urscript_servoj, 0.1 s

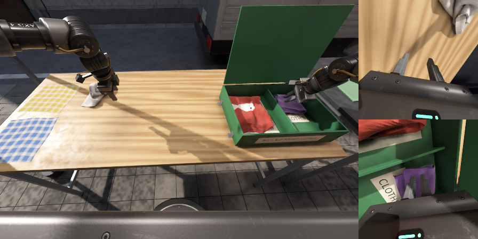R joints 100 55 -122 62 -47 12 12, 656 -582 877, 41 2 -91, 91 4 41, 14. L joints 112 32 -121 91 -67 3 65, 624 313 941, 25 9 -96, 96 11 26, 48. Torso joints 685. Base. Head 0 52. Camera 126 0 1374, 61 0 -79, 0 -100 0
servoj([1.7452, 0.9534, -2.1216, 1.0803, -0.8210, 0.2128, 0.2086]) # right
rq_move(223) # right
servoj([1.9541, 0.5627, -2.1198, 1.5960, -1.1675, 0.0494, 1.1325]) # left
rq_move(143) # left
set_torso([0.685])
set_base([0.000, 0.000, 0.0000])
set_head([-0.0003, 0.9083])

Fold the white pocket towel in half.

servoj([1.8244, 0.9923, -2.1042, 1.1657, -0.8767, 0.1576, 0.2153]) # right
rq_move(211) # right
set_base([0.000, 0.000, -0.0003])
